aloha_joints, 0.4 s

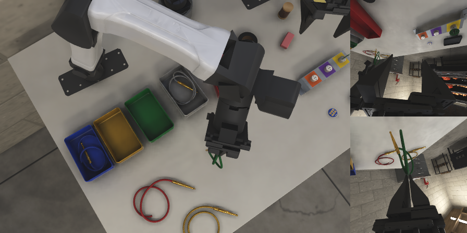R joints 41 19 83 64 137 78, 426 -108 143, 60 -45 -66, 65 75 8, 4. L joints 14 -30 120 54 78 -18, 290 223 169, 51 -33 -80, 57 82 3, 75. Camera 418 -210 720, -18 8 -98, 46 89 -1
[0.236, -0.522, 2.102, 0.941, 1.370, -0.319, 1.00, 0.717, 0.334, 1.455, 1.114, 2.398, 1.361, 0.06]

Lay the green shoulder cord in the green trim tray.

[0.236, -0.522, 2.102, 0.941, 1.370, -0.319, 1.00, 0.744, 0.105, 1.573, 1.132, 2.392, 1.164, 0.00]
